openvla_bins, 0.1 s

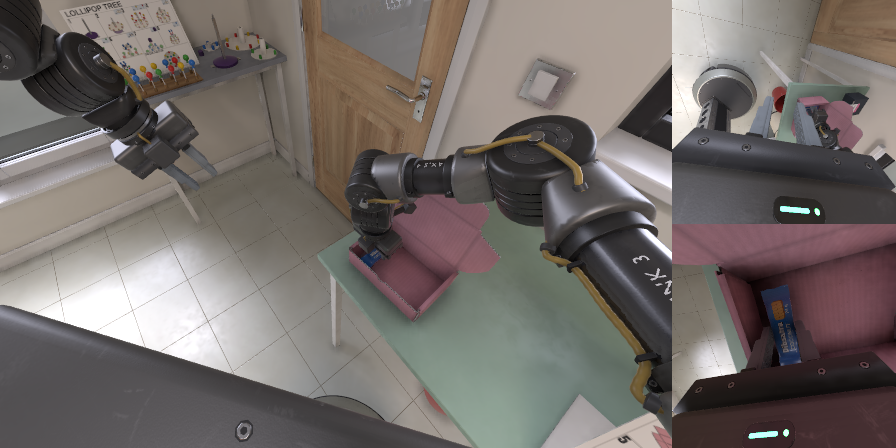R 110 65 740, 18 46 87, 66 60 -45, 31. L -241 -86 522, 32 42 85, 77 -64 3, 30. Base. Camera 1533, 0 -60 -80

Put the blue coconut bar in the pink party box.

128 130 130 128 128 128 60 128 128 128 128 128 128 69 128 128 128
